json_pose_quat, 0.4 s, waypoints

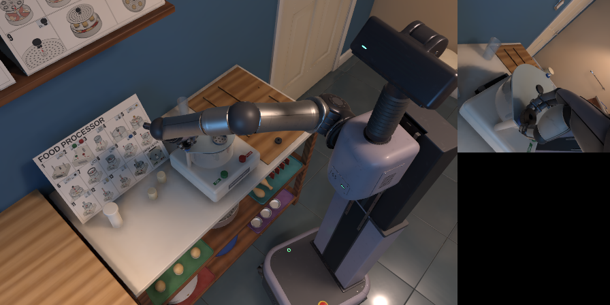R 432 -416 217, 0 0 -100, -93 -36 0, 22, tips 12 21 104, 21 57 105, 5 56 105, -8 36 47. Base. Camera 663 388 1257, -27 -54 -80, -90 44 0
{"arm": {"position": [0.432, -0.416, 0.217], "rotation": [0.001, -0.824, 0.567, 0.000], "gripper": 0.022, "thumb": [0.012, 0.021, 0.104], "index": [0.021, 0.057, 0.105], "middle": [0.005, 0.056, 0.105], "ring": [-0.008, 0.036, 0.047]}, "base": [0.000, 0.000, 0.000]}

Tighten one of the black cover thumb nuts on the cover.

{"arm": {"position": [0.433, -0.418, 0.217], "rotation": [0.002, -0.953, 0.303, -0.003], "gripper": 0.027, "thumb": [0.012, 0.018, 0.104], "index": [0.021, 0.060, 0.105], "middle": [0.005, 0.059, 0.105], "ring": [-0.008, 0.035, 0.047]}}
